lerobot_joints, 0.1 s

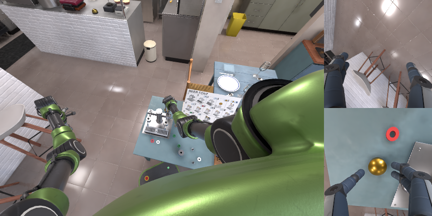R joints 7 21 43 -20 -27 -150, 599 -299 821, -2 1 -100, -93 37 2, 59, tips 0 -39 145, 12 37 147, -12 37 147. L joints 18 36 57 -13 -103 -16, 688 443 1044, 45 16 -88, -89 4 -45, 126, tips 0 75 145, 12 -74 147, -12 -74 147. Torso joints 830. Base. Head -23 60. Camera 97 -26 1819, 46 -20 -87, -40 -92 0
{"right_j1.pos": 6.9, "right_j2.pos": 20.7, "right_j3.pos": 42.6, "right_j4.pos": -20.2, "right_j5.pos": -26.6, "right_j6.pos": -150.2, "right_grip.pos": 47, "right_thumb_x.pos": 0.0, "right_thumb_y.pos": -39.2, "right_thumb_z.pos": 145.3, "right_index_x.pos": 11.5, "right_index_y.pos": 37.4, "right_index_z.pos": 146.7, "right_middle_x.pos": -11.5, "right_middle_y.pos": 37.1, "right_middle_z.pos": 146.6, "left_j1.pos": 17.8, "left_j2.pos": 36.2, "left_j3.pos": 57.2, "left_j4.pos": -12.6, "left_j5.pos": -103.1, "left_j6.pos": -16.3, "left_grip.pos": 100, "left_thumb_x.pos": 0.0, "left_thumb_y.pos": 75.2, "left_thumb_z.pos": 145.4, "left_index_x.pos": 11.5, "left_index_y.pos": -74.1, "left_index_z.pos": 146.5, "left_middle_x.pos": -11.5, "left_middle_y.pos": -74.1, "left_middle_z.pos": 146.5, "t1.pos": 830.2, "forward.pos": 0.0, "left.pos": 0.0, "turn_left.pos": 0.0, "pan.pos": -23.5, "tilt.pos": 60.0}

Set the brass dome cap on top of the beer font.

{"right_j1.pos": 6.9, "right_j2.pos": 25.0, "right_j3.pos": 31.7, "right_j4.pos": -26.3, "right_j5.pos": -20.3, "right_j6.pos": -143.5, "right_grip.pos": 47, "right_thumb_x.pos": 0.0, "right_thumb_y.pos": -39.5, "right_thumb_z.pos": 145.4, "right_index_x.pos": 11.5, "right_index_y.pos": 37.7, "right_index_z.pos": 146.7, "right_middle_x.pos": -11.5, "right_middle_y.pos": 37.3, "right_middle_z.pos": 146.4, "left_j1.pos": 17.8, "left_j2.pos": 36.1, "left_j3.pos": 57.2, "left_j4.pos": -12.6, "left_j5.pos": -103.1, "left_j6.pos": -16.3, "left_grip.pos": 100, "left_thumb_x.pos": 0.0, "left_thumb_y.pos": 75.2, "left_thumb_z.pos": 145.4, "left_index_x.pos": 11.5, "left_index_y.pos": -74.1, "left_index_z.pos": 146.5, "left_middle_x.pos": -11.5, "left_middle_y.pos": -74.1, "left_middle_z.pos": 146.5, "t1.pos": 830.2, "forward.pos": 0.1, "left.pos": 0.0, "turn_left.pos": 0.0, "pan.pos": -23.5, "tilt.pos": 60.0}
